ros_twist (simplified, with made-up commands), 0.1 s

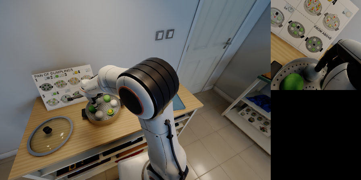R 599 274 119, 1 0 -100, 100 8 1, 47, tips 21 19 176, 21 114 178, 9 61 105, -14 57 93, -31 55 84. Base. Camera 20 135 748, 69 -21 -70, -29 -96 0

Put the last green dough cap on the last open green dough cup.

twist: {linear: {x: 0.071, y: -0.223, z: 0.029}, angular: {x: 0.02, y: -0.01, z: -0.38}}
gripper: {position: 0.048}
thumb: {thumb_x: 0.000, thumb_y: 0.000, thumb_z: 0.000}
index: {index_x: 0.000, index_y: 0.000, index_z: 0.000}
middle: {middle_x: 0.000, middle_y: 0.000, middle_z: 0.000}
ring: {ring_x: 0.000, ring_y: 0.000, ring_z: 0.000}
little: {little_x: 0.000, little_y: 0.000, little_z: 0.000}
cmd_vel: {linear: {x: 0.000, y: 0.000}, angular: {z: 0.00}}
